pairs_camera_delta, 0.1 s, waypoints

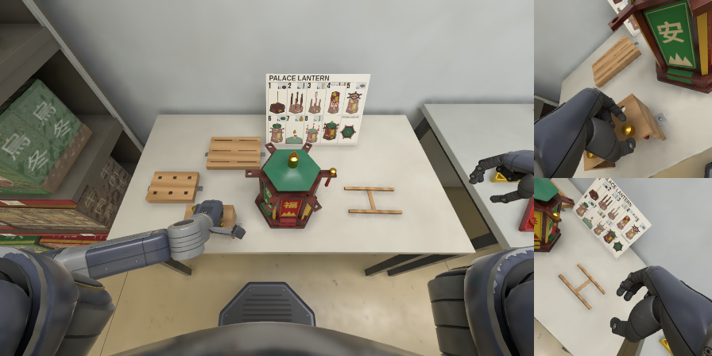R 506 23 484, 0 54 84, -25 -82 52, 36, tips 14 21 124, 24 72 125, 6 72 125, -9 40 66, -21 39 60. L -150 141 670, 0 54 84, -1 84 -54, 18, tips 15 -24 124, 15 -70 125, 7 -44 74, -10 -41 66, -22 -39 60. Base. Head 0 57. Camera 754, 0 -54 -84

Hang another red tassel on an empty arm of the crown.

R: position x=+0 y=+0 z=+0 grip=+1 thumb thumb_x=+0 thumb_y=+0 thumb_z=+0 middle middle_x=+0 middle_y=-1 middle_z=+0 ring ring_x=+0 ring_y=+0 ring_z=-1 little little_x=+1 little_y=+0 little_z=+0 | L: position x=+0 y=+1 z=+2 grip=+1 thumb thumb_x=+0 thumb_y=+0 thumb_z=+0 index index_x=+0 index_y=-1 index_z=+0 middle middle_x=+0 middle_y=+0 middle_z=+0 ring ring_x=+0 ring_y=+0 ring_z=-1 little little_x=+0 little_y=+0 little_z=+0 | base forward=+0 left=+0 turn_left=+0.0 | head pan=+0.1 tilt=-0.1
